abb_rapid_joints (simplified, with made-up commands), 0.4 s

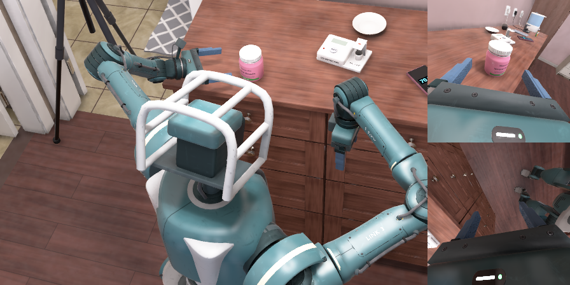R joints 97 13 -82 93 -82 99 143, 417 12 184, 0 0 -100, -88 -48 0, 85. L joints 3 101 -57 83 55 54 -145, 422 566 81, 92 -35 -20, -35 -94 1, 110. Torso joints 486. Camera -298 -680 1458, 29 56 -77, 81 -57 -12
T_ROB_R: MoveAbsJ [97.5,12.6,-82.5,92.8,-82.0,98.9,142.6], v10, fine, tool0;
T_ROB_R: g_MoveTo 85.1;
T_ROB_L: MoveAbsJ [2.9,101.3,-56.8,83.5,55.4,53.6,-144.6], v10, fine, tool0;
T_ROB_L: g_MoveTo 110.0;
Set_torso [486.5];

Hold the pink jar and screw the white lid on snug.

T_ROB_L: MoveAbsJ [2.9,102.5,-57.9,83.9,55.9,54.5,-144.6], v20, fine, tool0;
